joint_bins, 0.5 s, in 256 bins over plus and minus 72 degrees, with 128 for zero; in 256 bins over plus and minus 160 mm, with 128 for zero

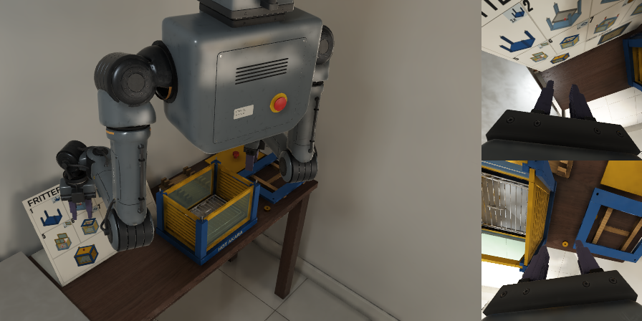R joints -15 -5 17 105 -2 -90 125, 326 -332 210, -1 0 -100, 63 -77 -1, 52. L joints -17 8 -5 112 52 -97 115, 310 310 249, 0 0 -100, -34 -94 0, 32. Torso joints 775. Base. Camera -782 560 1195, 66 -50 -57, -56 -82 7

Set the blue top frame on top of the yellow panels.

153 132 143 75 143 157 138 162 128 128 128 128 128 128 128 88 128 128 128 128
